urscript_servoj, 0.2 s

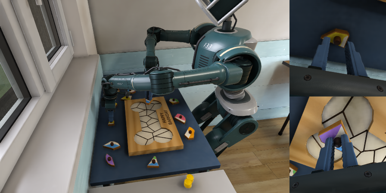R joints 93 16 -102 104 -94 74 36, 397 16 79, 7 8 -99, -80 60 -1, 14. L joints 93 19 -112 64 97 -69 51, 597 142 45, 10 2 -99, -13 99 1, 28. Torso joints 309. Base. Camera 397 887 656, 2 -84 -55, -100 0 -4
servoj([1.6162, 0.2742, -1.7737, 1.8166, -1.6433, 1.2954, 0.6204]) # right
rq_move(222) # right
servoj([1.6174, 0.3353, -1.9619, 1.1084, 1.6937, -1.1967, 0.8952]) # left
rq_move(191) # left
set_torso([0.309])
set_base([0.000, 0.000, 0.0000])

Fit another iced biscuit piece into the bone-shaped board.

servoj([1.6080, 0.2769, -1.7921, 1.8145, -1.6485, 1.2660, 0.6090]) # right
rq_move(230) # right
servoj([1.6028, 0.3362, -1.9602, 1.0969, 1.6912, -1.1775, 0.8861]) # left
set_torso([0.310])
set_base([0.000, 0.000, 0.0001])
